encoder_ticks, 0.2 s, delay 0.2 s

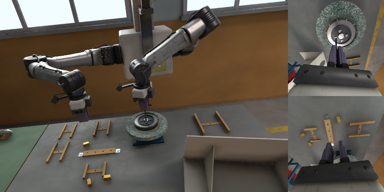R joints 105 67 -102 116 96 -89 -42, 450 -350 181, 0 0 -100, -100 0 0, 19. L joints 120 -1 -118 94 122 -65 138, 456 -82 191, 0 2 -100, -86 51 1, 5. Torso joints 280. Base. Camera 1127 -141 627, -87 8 -49, 14 99 -9
3245,2816,882,3364,3138,1035,1566,19,3418,2039,701,3113,3435,1313,3623,5,280,0,0,2048

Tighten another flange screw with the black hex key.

3246,2816,882,3364,3139,1035,1565,19,3422,2035,689,3112,3443,1324,3615,0,279,0,0,2048
